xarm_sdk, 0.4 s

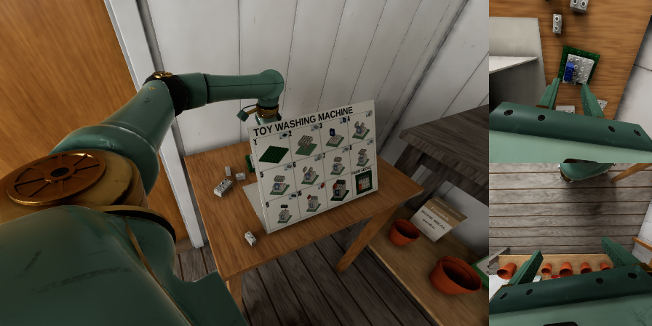R 431 -228 965, 0 0 -100, 0 100 0, 110. L 541 504 864, 1 1 -100, 41 91 1, 40. Base. Head 55 42. Camera 150 68 1297, 43 61 -67, 82 -57 0
right.set_servo_cartesian([430.9, -227.6, 964.9, 180.0, -0.1, 180.0])
right.set_gripper_position(850)
left.set_servo_cartesian([540.5, 503.5, 864.3, 179.2, 0.0, 155.9])
left.set_gripper_position(310)
base.move(0.0, 0.0, 0.0)
head.move(54.9, 41.9)

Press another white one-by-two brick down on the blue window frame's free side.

right.set_servo_cartesian([430.6, -227.4, 965.1, 180.0, 0.0, 180.0])
left.set_servo_cartesian([450.5, 532.2, 845.7, 179.5, 0.5, 156.7])
left.set_gripper_position(356)
